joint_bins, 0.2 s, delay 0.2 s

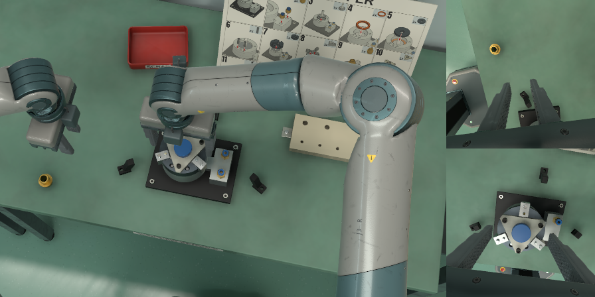R joints 111 2 -114 100 -72 65 93, 518 83 140, 0 0 -100, -8 -100 0, 103. L joints 107 59 -108 124 96 -83 -30, 494 304 159, 0 0 -100, 100 -8 0, 36. Torso joints 679. Base. Camera 119 -40 1328, 32 3 -95, 13 -99 1

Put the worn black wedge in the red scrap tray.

126 128 126 129 125 126 129 108 128 128 128 128 128 128 128 71 128 128 128 128
